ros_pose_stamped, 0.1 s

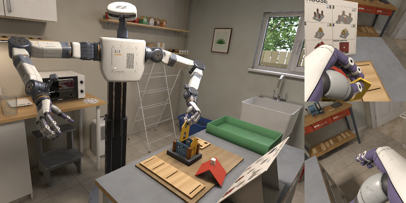R 598 -332 1171, 29 71 -64, 93 -37 0, 96, tips 15 -12 123, 21 106 124, 4 106 125, -13 107 122, -28 104 102. L 488 286 1100, 33 -69 -64, -90 -43 0, 1, tips 15 -37 125, 23 -53 125, 7 -53 126, -10 -40 63, -21 -39 57. Base. Camera 1392 -275 1515, -89 34 -29, 34 94 7
right_pose: {position: {x: 0.5981, y: -0.3315, z: 1.1706}, orientation: {x: -0.751, y: -0.507, z: -0.350, w: 0.237}}
right_gripper: {position: 0.0960}
right_thumb: {thumb_x: 0.0150, thumb_y: -0.0120, thumb_z: 0.1231}
right_index: {index_x: 0.0211, index_y: 0.1057, index_z: 0.1242}
right_middle: {middle_x: 0.0040, middle_y: 0.1062, middle_z: 0.1253}
right_ring: {ring_x: -0.0125, ring_y: 0.1067, ring_z: 0.1216}
right_little: {little_x: -0.0281, little_y: 0.1044, little_z: 0.1022}
left_pose: {position: {x: 0.4877, y: 0.2863, z: 1.1001}, orientation: {x: 0.766, y: -0.482, z: 0.359, w: 0.228}}
left_gripper: {position: 0.0009}
left_thumb: {thumb_x: 0.0148, thumb_y: -0.0373, thumb_z: 0.1249}
left_index: {index_x: 0.0234, index_y: -0.0530, index_z: 0.1253}
left_middle: {middle_x: 0.0068, middle_y: -0.0533, middle_z: 0.1260}
left_ring: {ring_x: -0.0097, ring_y: -0.0403, ring_z: 0.0629}
left_little: {little_x: -0.0213, little_y: -0.0393, little_z: 0.0565}
base: {forward: 0.0000, left: 0.0000, turn_left: 0.000}

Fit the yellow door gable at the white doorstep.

right_pose: {position: {x: 0.5989, y: -0.3316, z: 1.1701}, orientation: {x: -0.751, y: -0.507, z: -0.349, w: 0.237}}
right_thumb: {thumb_x: 0.0149, thumb_y: -0.0119, thumb_z: 0.1231}
right_index: {index_x: 0.0211, index_y: 0.1056, index_z: 0.1243}
right_middle: {middle_x: 0.0039, middle_y: 0.1062, middle_z: 0.1253}
right_ring: {ring_x: -0.0126, ring_y: 0.1067, ring_z: 0.1216}
left_pose: {position: {x: 0.4552, y: 0.2944, z: 1.0940}, orientation: {x: 0.767, y: -0.481, z: 0.359, w: 0.226}}
left_gripper: {position: 0.0005}
left_thumb: {thumb_x: 0.0150, thumb_y: -0.0418, thumb_z: 0.1237}
left_index: {index_x: 0.0229, index_y: -0.0507, index_z: 0.1250}
left_middle: {middle_x: 0.0066, middle_y: -0.0508, middle_z: 0.1249}
left_ring: {ring_x: -0.0098, ring_y: -0.0405, ring_z: 0.0634}
left_little: {little_x: -0.0208, little_y: -0.0393, little_z: 0.0569}
base: {forward: 0.0000, left: -0.0001, turn_left: 0.000}
